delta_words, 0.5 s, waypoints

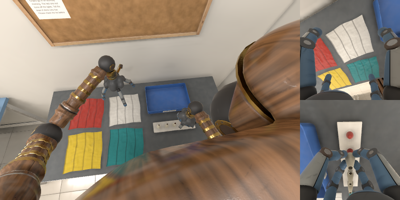R 254 960 278, 0 100 0, -63 0 -77, 27, tips 0 -24 178, 24 0 179, 0 22 178, -21 -1 179. L -217 794 447, 0 100 0, 89 0 46, 195, tips 0 110 179, 110 0 179, 0 -110 179, -110 0 179. Base. Head -28 64. Camera 1860, 0 90 43, 100 0 0

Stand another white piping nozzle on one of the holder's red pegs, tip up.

R left 1 down 14 away 1 close 15t500505498i491500496m500492496r509499495 L right 0 tipaway 0
